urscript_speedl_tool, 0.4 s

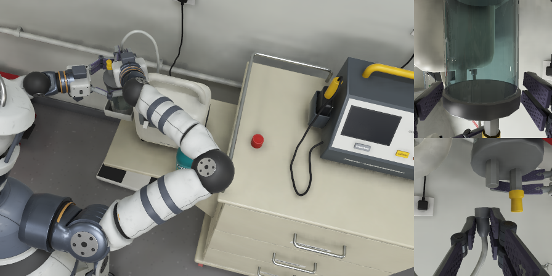R -162 803 723, -27 41 87, -96 0 -30, 19. L -181 892 712, 93 17 32, -32 0 95, 104. Camera 1132, 8 86 50, 100 -9 0

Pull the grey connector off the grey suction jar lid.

speedl(in_tool([-0.025, -0.027, 0.053, 0.58, -0.06, 0.24]), a=5) # right
rq_move(255) # right
speedl(in_tool([0.019, 0.000, 0.004, 0.00, 0.00, 0.00]), a=5) # left
rq_move(33) # left
